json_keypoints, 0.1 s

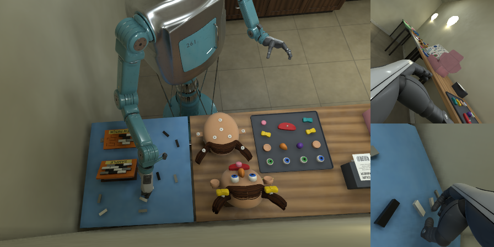R 382 -559 24, -21 -34 -92, 85 -53 0, 9, tips 17 30 106, 18 64 108, 6 43 74. L 302 410 79, 77 -63 0, -63 -77 2, 96, tips 15 12 123, 21 -106 124, 4 -106 125. Base. Camera 648 -445 1114, -33 20 -92, 63 77 -6
{"right": {"points": [407.7, -518.7, 133.9, 370.0, -551.3, 23.8, 394.7, -566.7, 23.7], "thumb": [17.4, 29.7, 106.4], "index": [17.6, 64.2, 107.7], "middle": [6.4, 43.3, 74.3]}, "left": {"points": [209.1, 486.3, 79.2, 265.3, 365.4, 79.8, 338.7, 455.1, 77.5], "thumb": [15.1, 11.9, 123.1], "index": [21.2, -105.6, 124.3], "middle": [4.1, -106.2, 125.3]}, "base": [0.0, 0.0, 0.000]}

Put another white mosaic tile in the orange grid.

{"right": {"points": [412.0, -520.3, 129.3, 373.1, -555.7, 20.4, 398.1, -571.1, 20.5], "thumb": [17.6, 29.0, 106.1], "index": [17.5, 64.1, 107.7], "middle": [6.4, 43.4, 73.8]}, "left": {"points": [208.9, 486.4, 79.2, 265.0, 365.5, 79.8, 338.5, 455.2, 77.5]}, "base": [-0.1, -0.1, 0.000]}
